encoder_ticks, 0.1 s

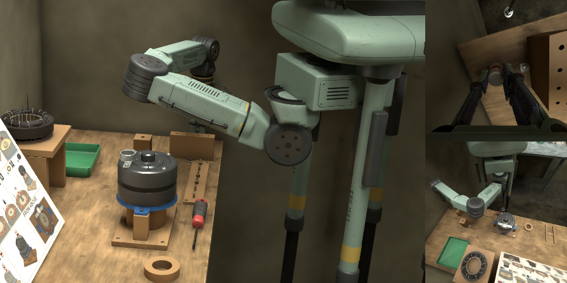R joints 25 106 86 112 73 88 81, 280 -447 48, 0 0 -100, 63 78 0, 26. Torso joints 598. Base. Camera 954 1372 768, -34 -87 -36, -94 34 6
2335,3254,3025,3322,2884,3046,2974,26,598,0,0,2048

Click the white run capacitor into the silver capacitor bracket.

2330,3265,3008,3319,2868,3058,2972,0,598,0,0,2048
